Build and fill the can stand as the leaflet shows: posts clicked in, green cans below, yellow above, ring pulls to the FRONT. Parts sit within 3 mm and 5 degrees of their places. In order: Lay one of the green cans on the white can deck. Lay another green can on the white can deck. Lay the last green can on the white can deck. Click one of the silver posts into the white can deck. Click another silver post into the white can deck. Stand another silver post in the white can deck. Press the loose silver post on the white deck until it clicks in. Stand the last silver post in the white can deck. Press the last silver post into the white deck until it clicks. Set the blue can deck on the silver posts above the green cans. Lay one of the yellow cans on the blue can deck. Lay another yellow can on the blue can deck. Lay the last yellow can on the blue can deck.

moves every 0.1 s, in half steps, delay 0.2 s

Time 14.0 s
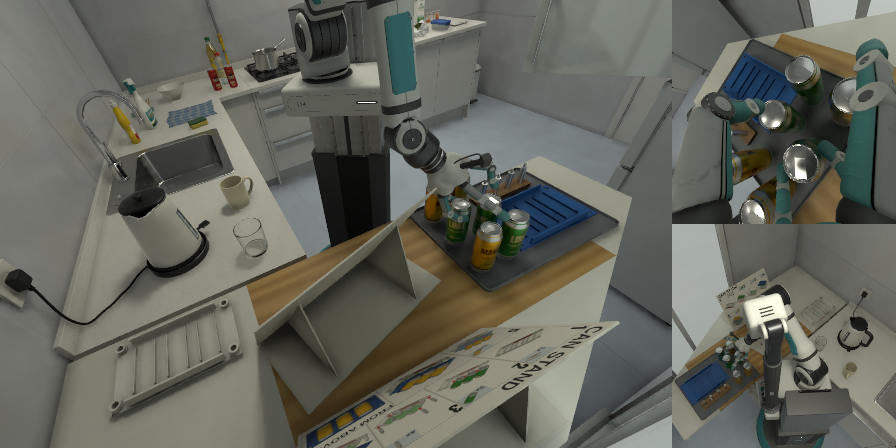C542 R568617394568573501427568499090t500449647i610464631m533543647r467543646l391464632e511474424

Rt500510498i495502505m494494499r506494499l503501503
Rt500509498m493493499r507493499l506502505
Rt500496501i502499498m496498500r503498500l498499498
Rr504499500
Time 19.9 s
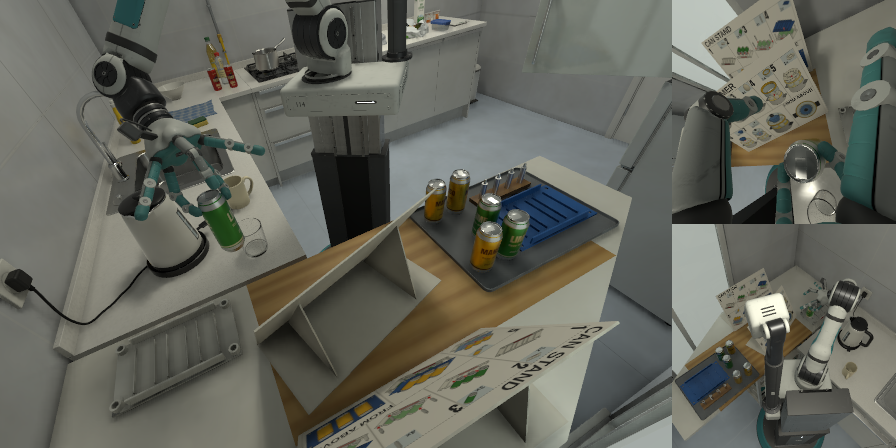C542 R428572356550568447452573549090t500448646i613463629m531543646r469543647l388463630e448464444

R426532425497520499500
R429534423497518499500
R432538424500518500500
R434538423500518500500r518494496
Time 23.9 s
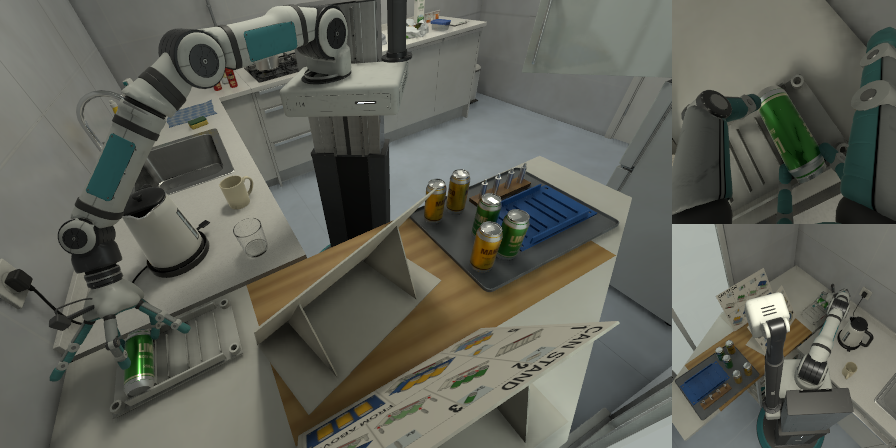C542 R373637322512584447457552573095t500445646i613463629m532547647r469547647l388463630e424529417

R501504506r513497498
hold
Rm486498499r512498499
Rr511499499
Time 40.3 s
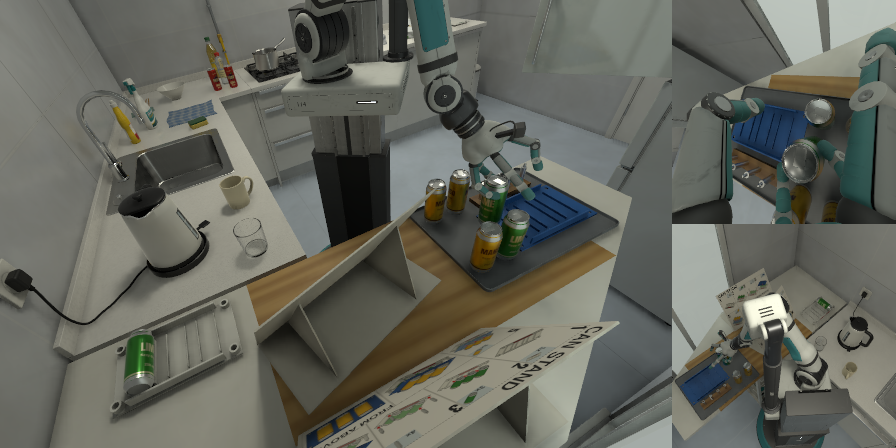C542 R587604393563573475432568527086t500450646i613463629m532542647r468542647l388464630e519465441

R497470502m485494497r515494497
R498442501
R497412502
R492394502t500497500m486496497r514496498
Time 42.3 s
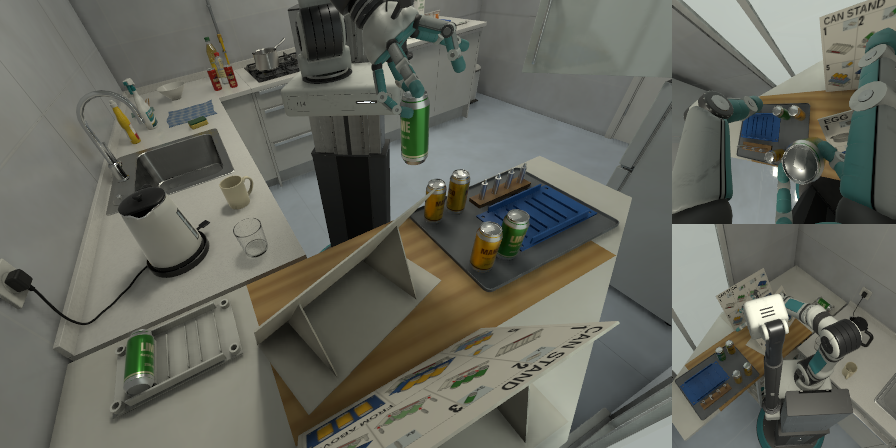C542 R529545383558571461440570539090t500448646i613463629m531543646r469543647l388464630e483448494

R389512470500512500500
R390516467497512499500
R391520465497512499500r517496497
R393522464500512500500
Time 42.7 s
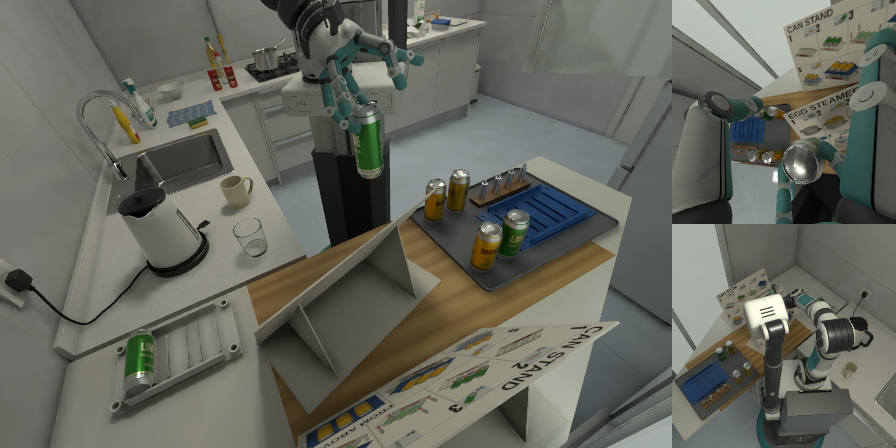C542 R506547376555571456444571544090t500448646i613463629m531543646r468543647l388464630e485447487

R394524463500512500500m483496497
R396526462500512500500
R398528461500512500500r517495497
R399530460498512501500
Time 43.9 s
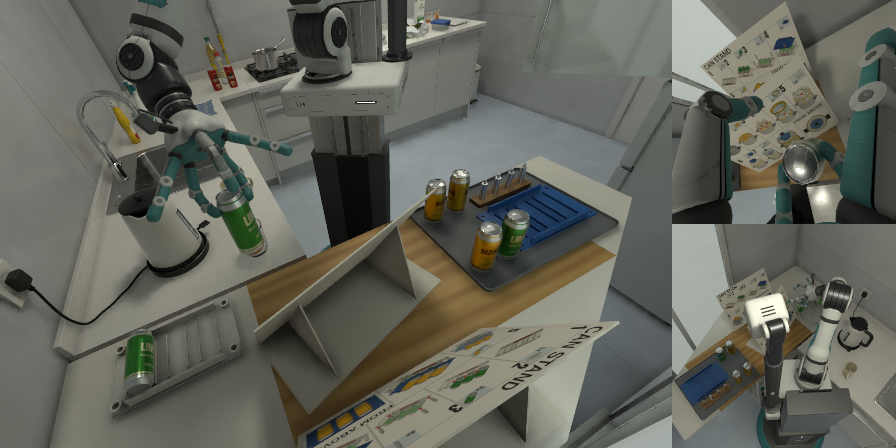C542 R442568348544569442458573554090t500448646i613463629m531543646r469543647l388464630e457460445

R412542450499512498500m482494497
R414542449499512498500
R416544448498512501500
R417544447498512501500
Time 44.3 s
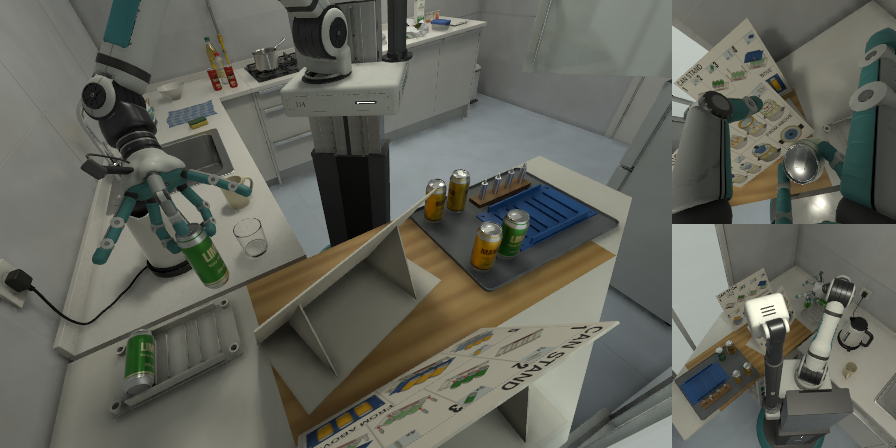C542 R422577336541568439464573557090t500448646i613463629m531543646r469543647l388464630e445472435

R419546446498512501500r518494497
R422548446498512501500m481494497
R433546454498510501500
R446542464498508501500
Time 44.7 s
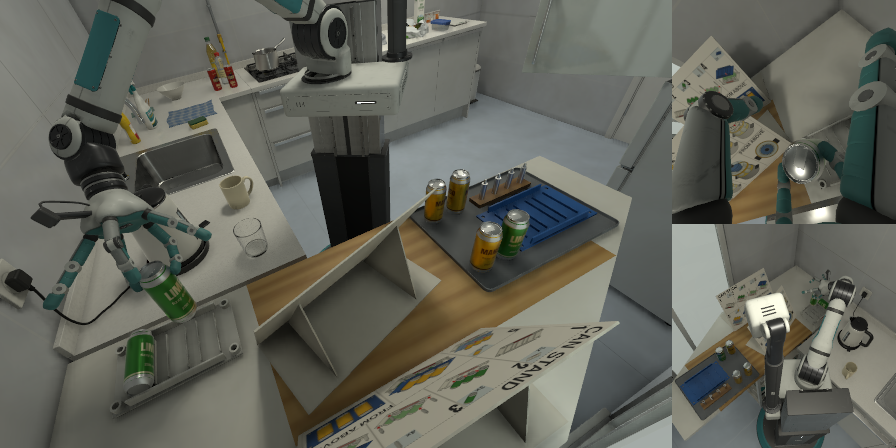C542 R403589322535567435469574560089t500448646i613463629m531543646r469543647l388464630e435487426

R465530476
R483520487m481493497
R495506496500502500500
R500500500
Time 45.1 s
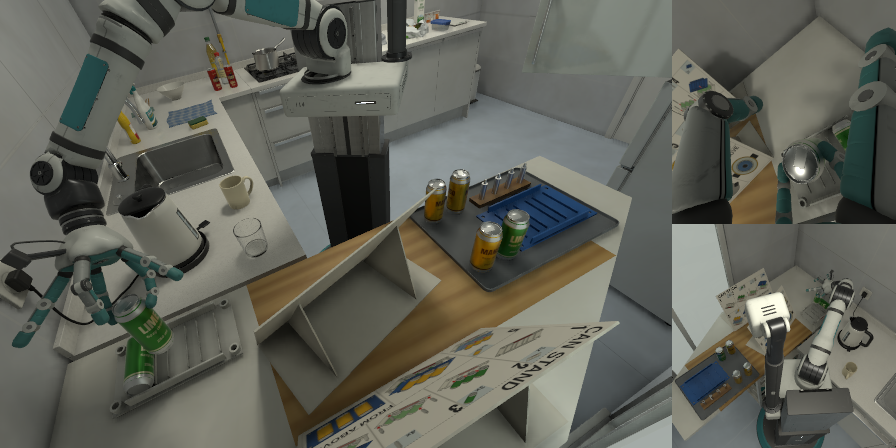C542 R394597316533567434471574560089t500448646i613463629m531543647r469543647l388464630e430499422

hold
Rr519494497
hold
R502496503
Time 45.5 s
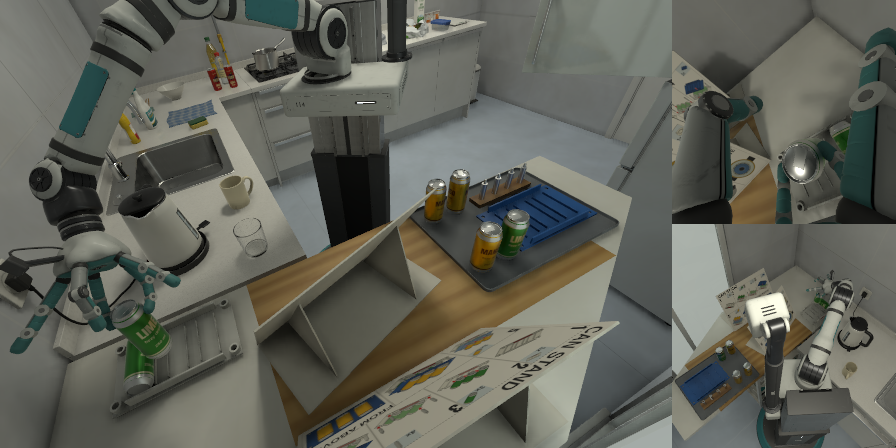C542 R394597316533567433472574561089t500448646i613463629m531542647r469543647l388464630e430499422

hold
hold
Rr519493496
R501498502
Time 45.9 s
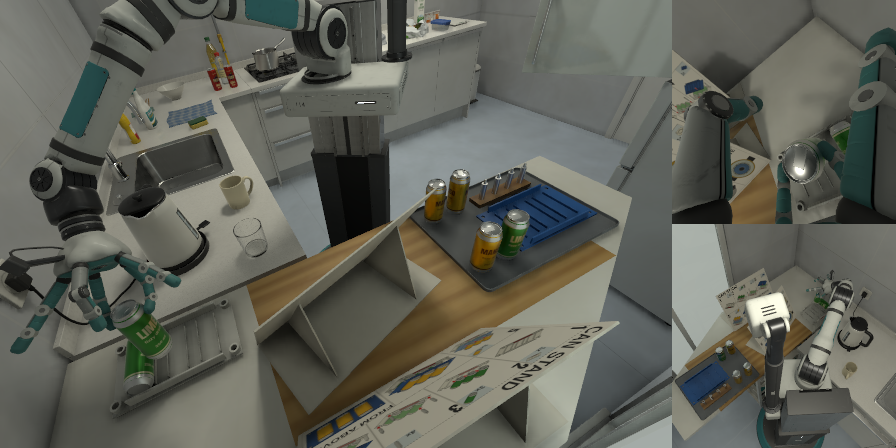C542 R394597316533567433471574561089t500448646i613463629m531543647r469543647l388464630e430499422

R504508502
R504522502499498503500t500498500m481495496r519495496
R504538502
R502548503
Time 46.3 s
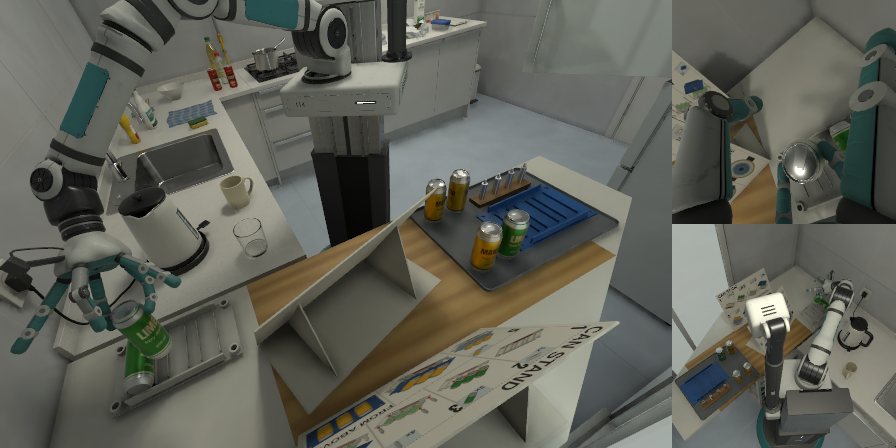C542 R394599316533567433471574561089t500448646i613463629m531543647r469542647l388464630e430501421

R502550503
R500546504m482496497r518496497
R500534507
R496520514
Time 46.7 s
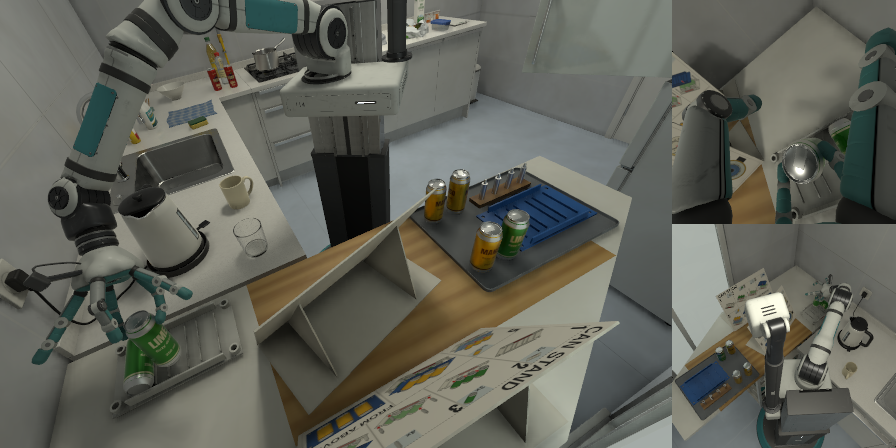C542 R394609316533567433470574560090t500446646i613463629m531543647r469542647l388464630e428507419

R490508527r518497497
R484504540503500501500
R479510547509500504500m482497497
R478520550513500506500m483498497r517498497
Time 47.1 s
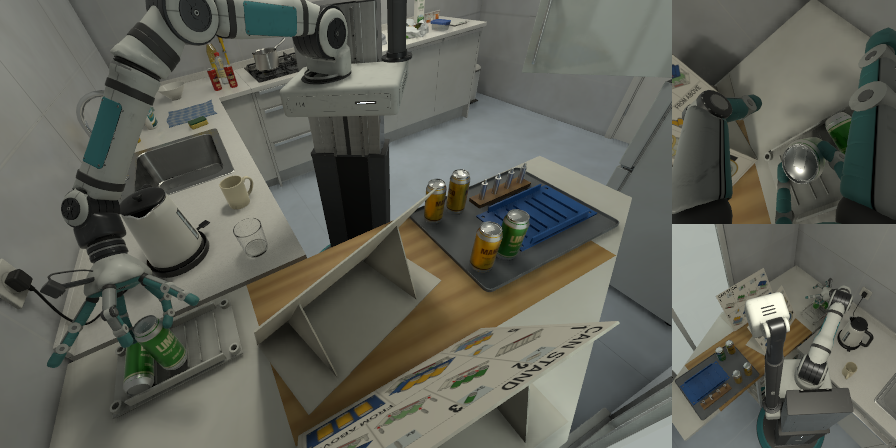C542 R392614321532567434470574560090t500446646i613463629m531543647r469543647l388464630e426508421

R481530546512500509500t500499500r517499497
R488538539514500512500m484499497r516500497
R498542520515502517500
R509548499513502518500m484500497r516502498
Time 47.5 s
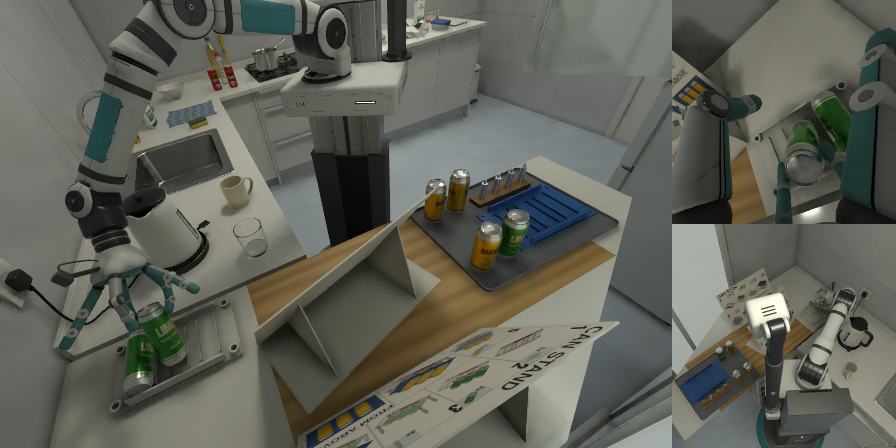C542 R387619330529574439467567566090t500446646i613463629m532543646r469541646l388464630e425506423

R514548489511500519500m484500498
R515544486508500518500r515501499
R511540491505502516500
R508538498502502511500
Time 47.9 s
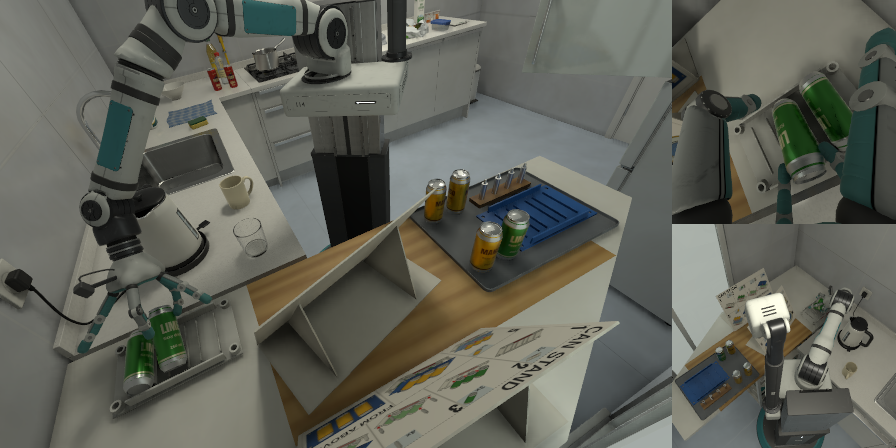C542 R388631329517583446458555572093t500445646i613463629m532545646r469545646l388464630e428509419

R504528502r515499499
R500520504501500502500m485498499r515498499
R500510504m486498499
R499506505
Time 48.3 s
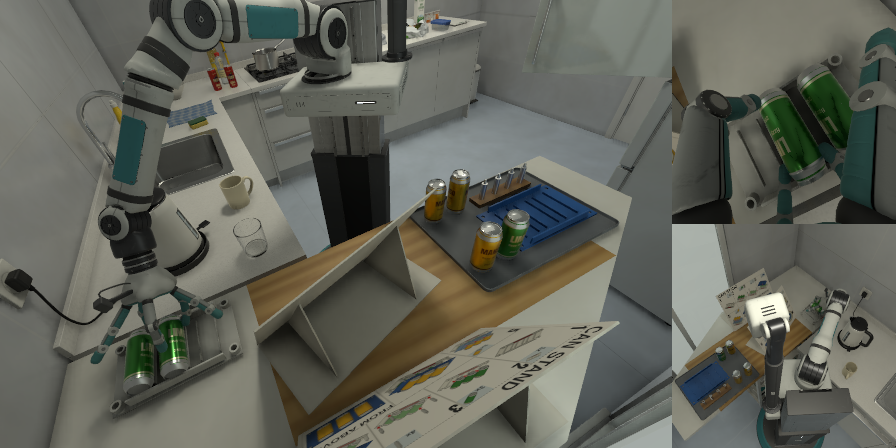C542 R389637329513584447456553573095t500445646i613463629m531546646r468546647l388464630e428513417

Rr514497498
Rm486497498r514497498
Rm486497498
Rr513497498
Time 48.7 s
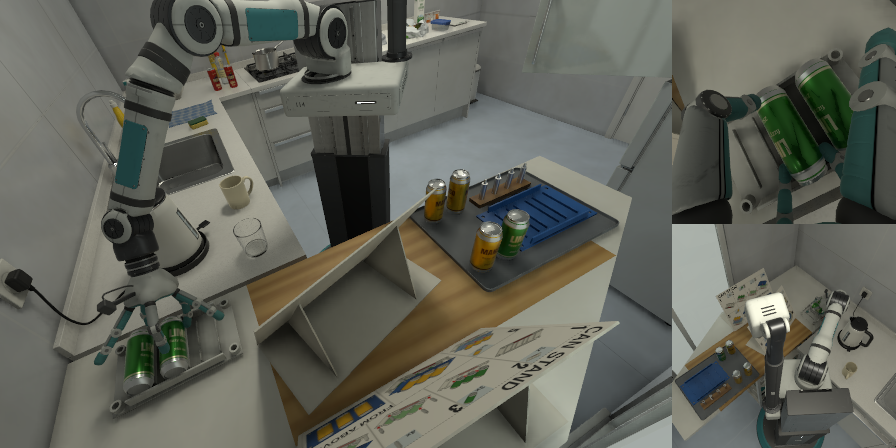C542 R389639329512584447456552573094t500445646i613463629m532545646r469545647l388464630e428513417

hold
Rm487497498
Rm487497499r512497499
hold
R504498502
R505498501r511497499
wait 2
R502498503r510497499
R503498505
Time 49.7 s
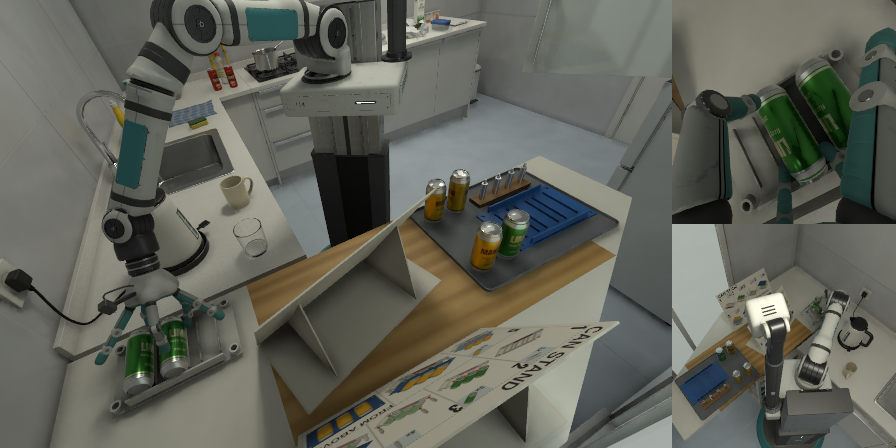C542 R389639330512584447456552573093t500445646i613463629m532545647r469545647l388464630e428513417

hold
R502498503t500498501m487499499r508499499
Rt500496500m489501499r506501499
hold
Rt500498500m489502499r505502499
Rm490502499
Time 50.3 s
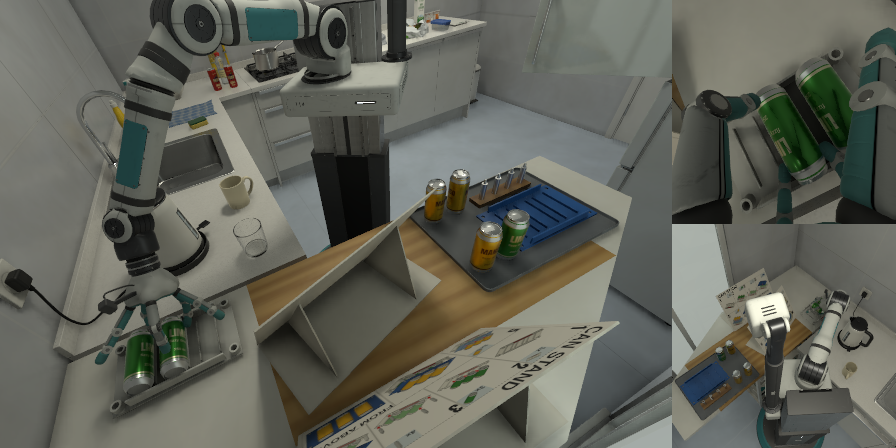C542 R389639330512584447456552573096t500442646i613463629m533545647r469545646l388464630e428513417

Rm490502499r504502499
Rm491502499r504502500
Rt500497500m493505499r501505500
R504498502r500505500
Rm494505500r500505500
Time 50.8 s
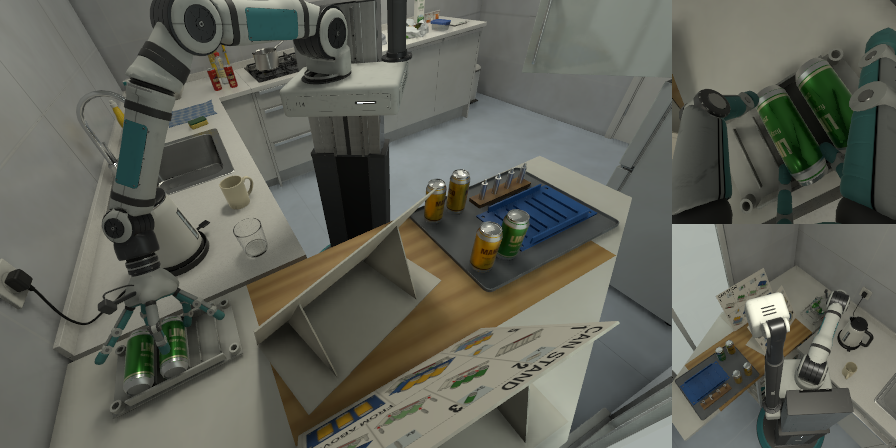C542 R389639330512584447456552573099t500441647i613463629m533547646r468547646l388464630e428513417

Rm495504500r499504500
Rm495504500r499503500
Rm496503500r498502500
Rr498499500
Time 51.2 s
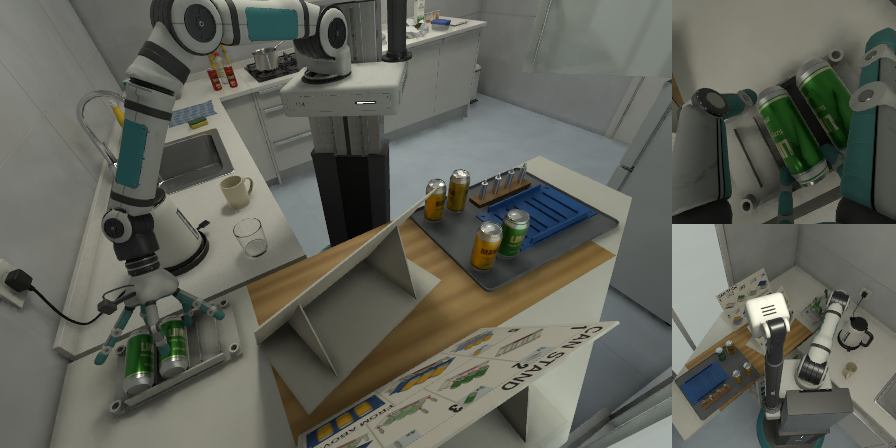C542 R389638329512584447456552573105t500439647i613463629m533550647r467552646l388464630e428513417

R504498502m497503500r497498500
hold
R503496501m498502500
R503496501
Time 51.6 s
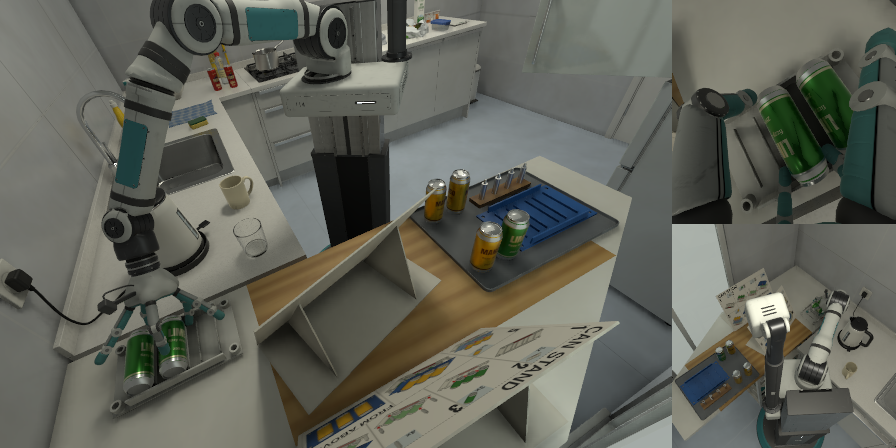C542 R389638329512584447456552573107t500439647i613463629m534551647r464550646l388464630e428513417

R503496501
R503494501m498500499
Rm499500499
R501494502
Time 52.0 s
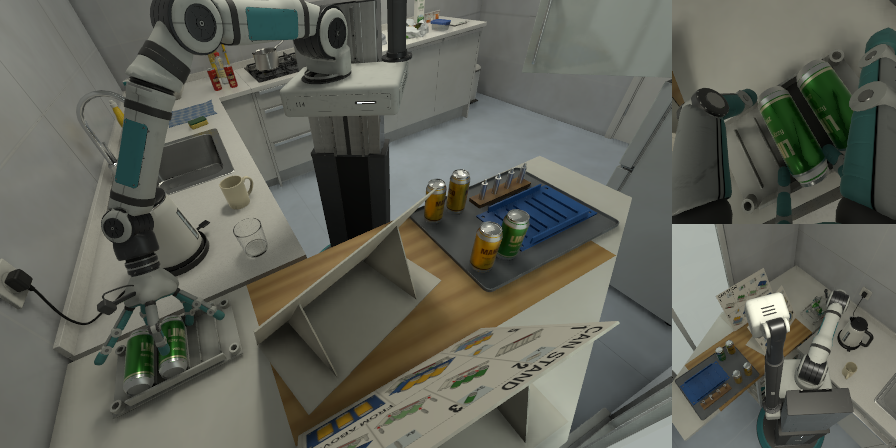C542 R389638329512584447456552573107t500439647i613463629m534552647r464550646l388464630e428513417

Rm500499500
hold
Rm501498500
hold
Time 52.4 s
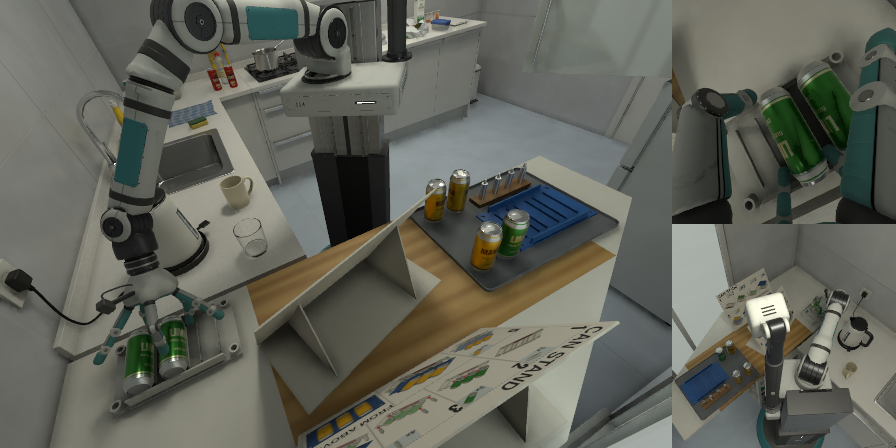C542 R389637329512584447456552573107t500439647i613463629m535551646r464550646l388464630e428512417

hold
Rm501499501
hold
R501486502
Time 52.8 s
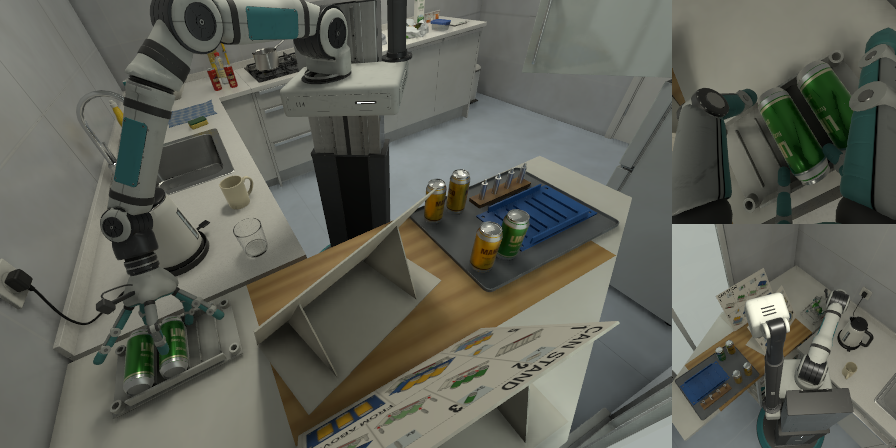C542 R389637329512584447456552573107t500439647i613463629m536550647r464550646l388464630e428512417

R502462503
R502438503t500496500m502503500r498503500
R502422503m503504500
R511410503t500496500r498503500
R526402508500498500500
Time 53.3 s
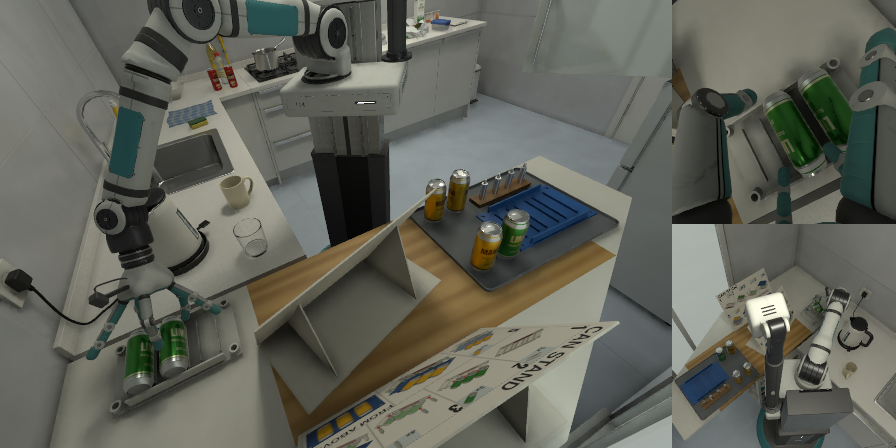C542 R389629329512584447456552573110t500437647i613463629m537551647r463551646l388464630e430504419

R547402512501494497500
R563410516501486497500
R577422520501480497500
R585430522502478496500
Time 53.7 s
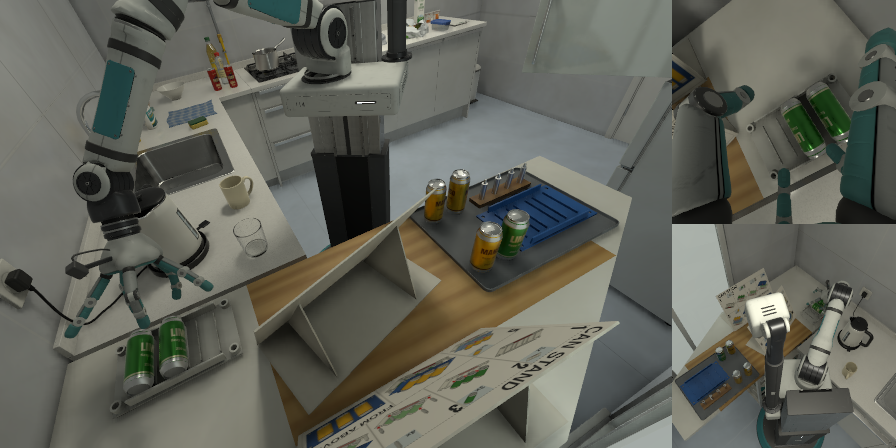C542 R396609331514584448454553572115t500434647i613463629m539553647r462553646l388464630e437487424

R590438523501478495500
R594444526501478495500
R597448526501478495500
R599450525502476496500
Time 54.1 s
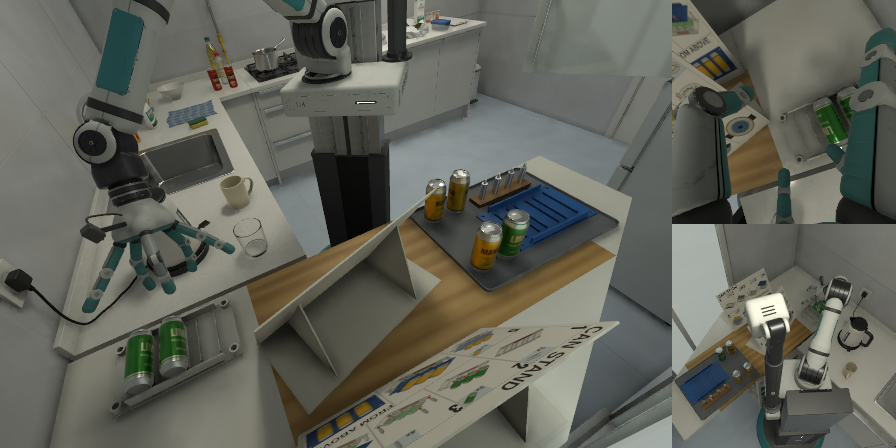C542 R415595336524584451445553564115t500434647i613463629m539553647r462553646l388464630e447474430

R599454525502476496500
R600458527501476495500
R601462526501476495500
R601464526501476495500
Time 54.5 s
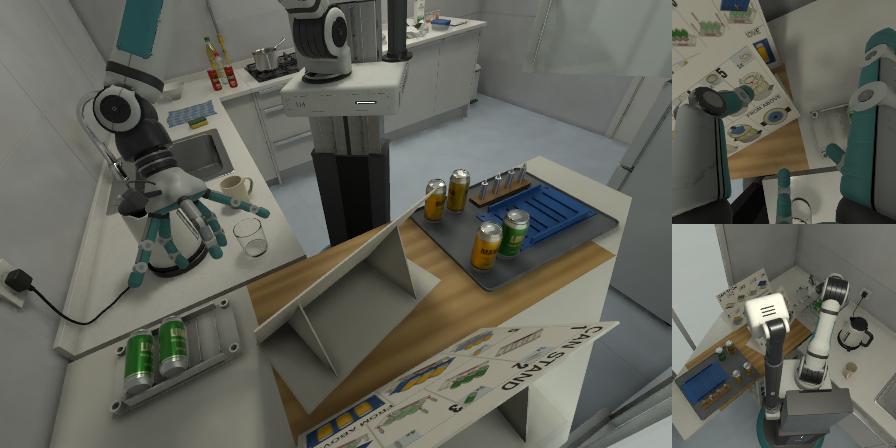C542 R436584341534584457436554555115t500434647i613463629m539553647r462553646l388464630e457465436

R601466526501476495500
R602468528501478495500
R602470528501478495500
R602472528500476496500
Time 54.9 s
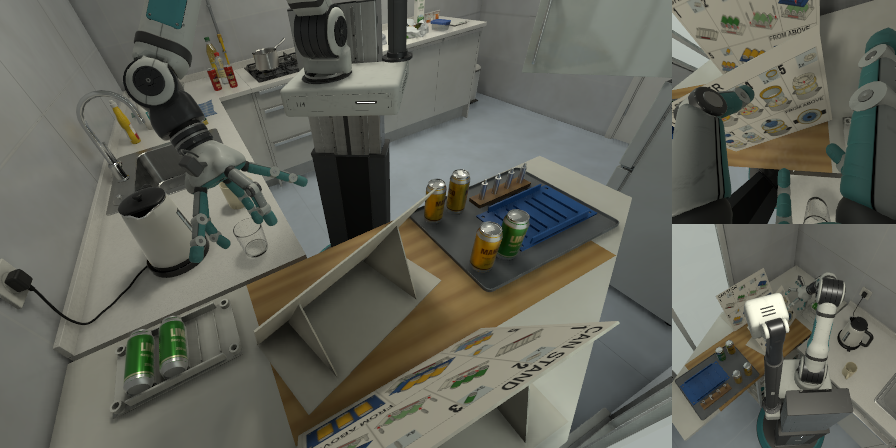C542 R458577347543583464429556544115t500434647i613463629m539553647r462553646l388464630e466459441

R602474528500476496500
R605476528501476495500
R604478527501476495500
R604480527501476495500
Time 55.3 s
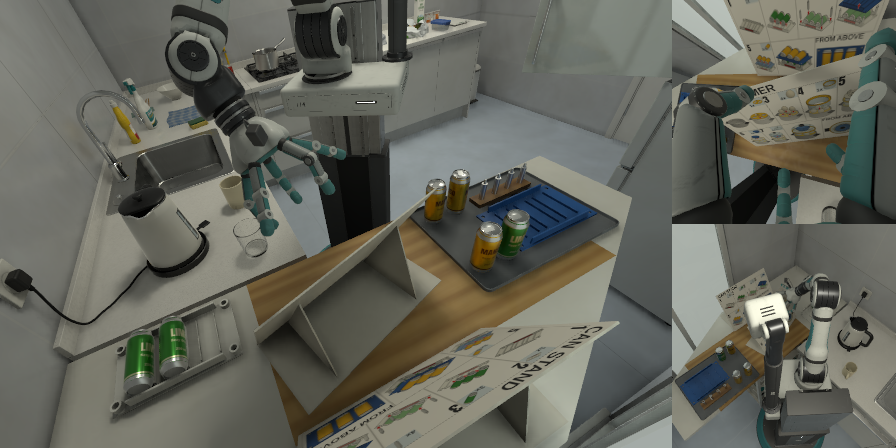C542 R481572353551582473424557532115t500434647i613463629m539553647r462553646l388464630e473456446

R605482528501476495500
R603484529501476495500
R605486528501476495500
R605488528501476495500
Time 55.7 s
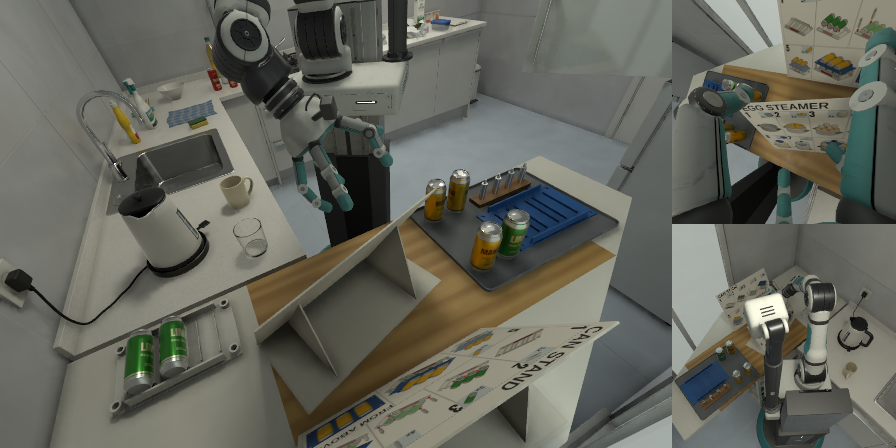C542 R504568359557581483422559519115t500434647i613463629m539553647r462553646l388464630e480454448

R605492528501478495500
R605494528501478495500
R605498528500476496500
R605500528500476496500
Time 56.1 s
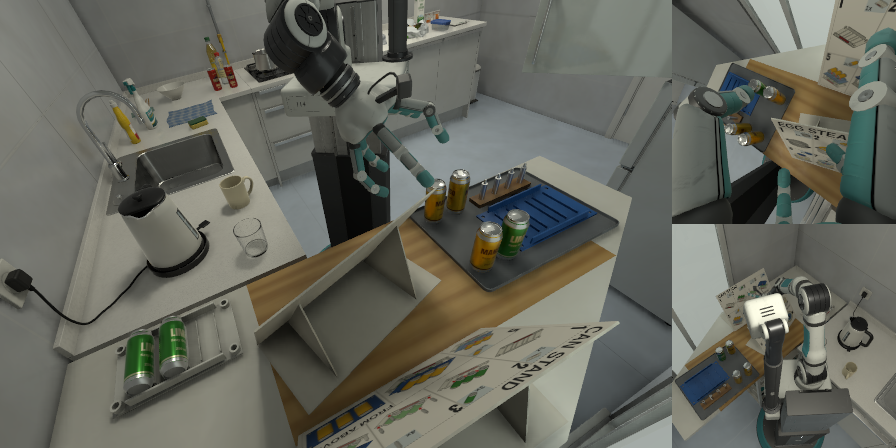C542 R527566365561579494421561506115t500434647i613463629m539553647r462553646l388464630e486454448

R605504528501476495500
R605508528501476495500
R602512528501476495500
R602518528501476495500
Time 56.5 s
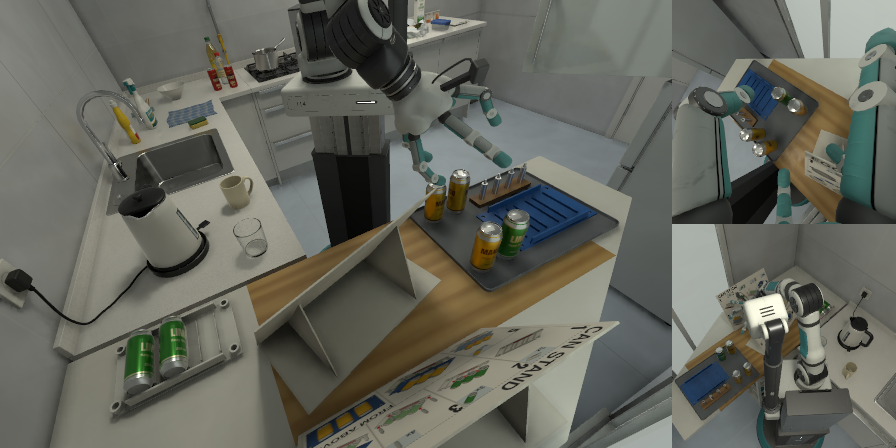C542 R550567371563577506423563492115t500434647i613463629m539553647r462553646l388464630e493456444

R602526528501476495500
R600534527501476495500
R594544526501476495500
R589556524500478496500
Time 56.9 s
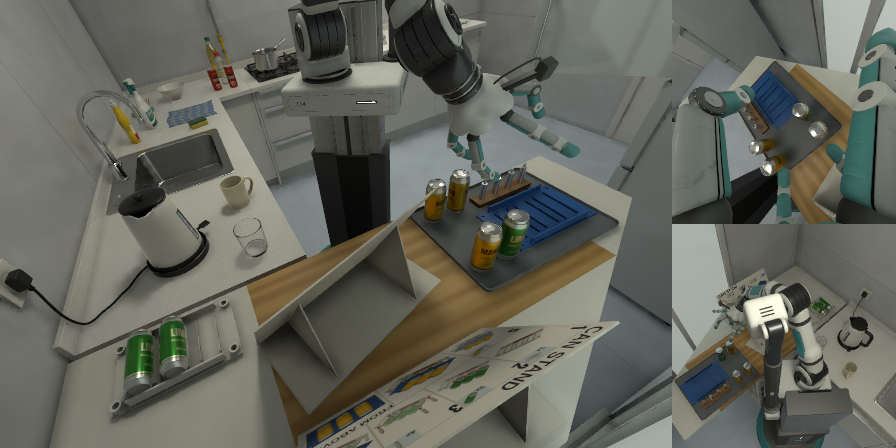C542 R573572377563575519428566480115t500434647i613463629m539553647r462553646l388464630e504462437

R575568521500482496500
R559578517500488496500
R538576513
R519564509
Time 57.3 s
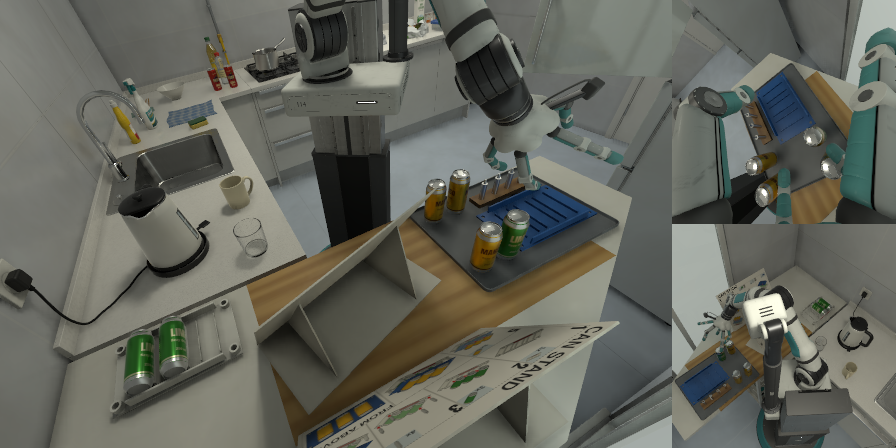C542 R591585381561573529433568469115t500434647i613463629m539553647r462553646l388464630e515472428

R506544506
R500526504
R499512503500500500500
hold
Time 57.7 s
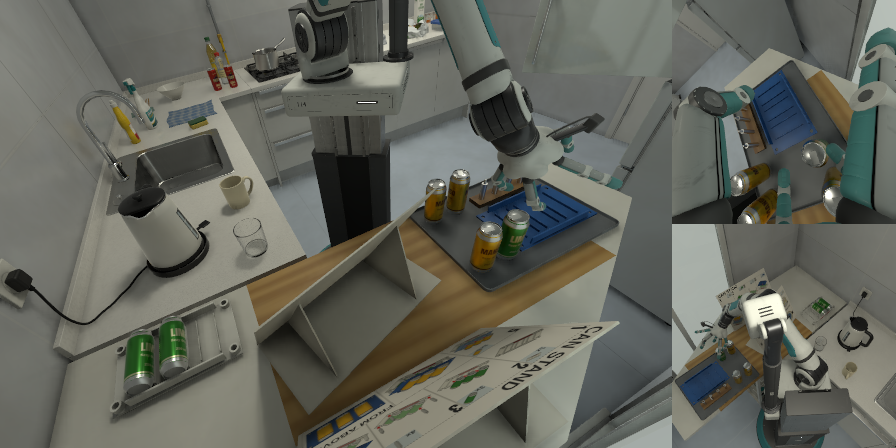C542 R595599383562573529434568469115t500434647i613463629m539553647r462553646l388464630e519478424

hold
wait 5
R496498505
hold
hold
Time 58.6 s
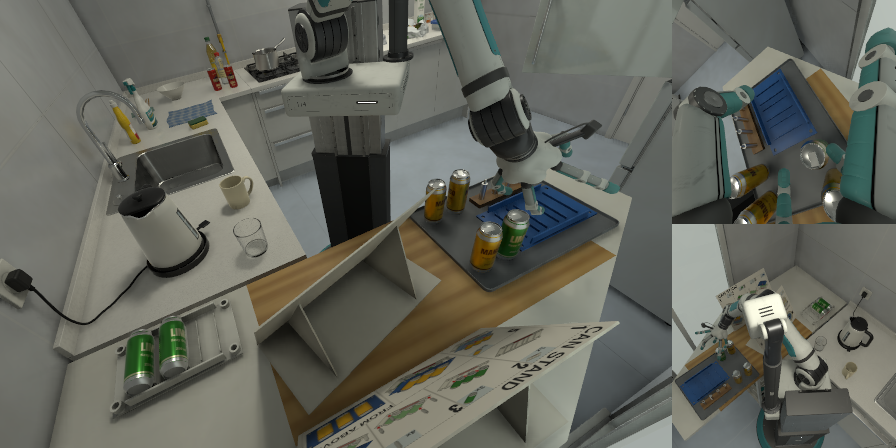C542 R595599382562573530434568469115t500434647i613463629m539553647r462553646l388464630e519479424

hold
R498522501
R498546501
R498558501
